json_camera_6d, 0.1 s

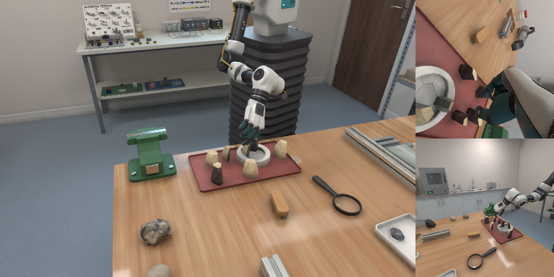R 128 2 1008, -49 71 51, 12 63 -76, 10, tips 15 29 124, 15 65 126, 7 43 74, -10 40 66, -21 39 59. Base. Camera 660, -2 -84 -54
{"arm": {"position": [0.128, 0.002, 1.008], "rotation": [0.863, 0.312, 0.397, 0.122, 0.633, -0.764], "gripper": 0.010, "thumb": [0.015, 0.029, 0.124], "index": [0.015, 0.065, 0.126], "middle": [0.007, 0.043, 0.074], "ring": [-0.010, 0.040, 0.066], "little": [-0.021, 0.039, 0.059]}, "base": [0.000, 0.000, 0.000]}

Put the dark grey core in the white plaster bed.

{"arm": {"position": [0.104, 0.012, 0.984], "rotation": [0.835, 0.260, 0.485, 0.275, 0.565, -0.778], "gripper": 0.010, "thumb": [0.015, 0.028, 0.124], "index": [0.015, 0.065, 0.126], "middle": [0.007, 0.043, 0.074], "ring": [-0.010, 0.040, 0.066], "little": [-0.022, 0.039, 0.059]}, "base": [0.000, 0.000, 0.000]}
